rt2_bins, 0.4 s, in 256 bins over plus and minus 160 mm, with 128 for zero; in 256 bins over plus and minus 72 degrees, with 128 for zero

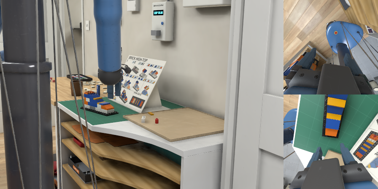R 477 -54 105, 1 0 -100, 100 -9 1, 61. L 134 225 100, -9 -2 -100, 0 -100 2, 94. Base. Camera -1097 -796 451, 92 35 -19, 36 -93 1

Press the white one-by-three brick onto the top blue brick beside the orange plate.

0 93 45 112 128 128 148 89 128 128 128 128 128 128 0 128 128 128
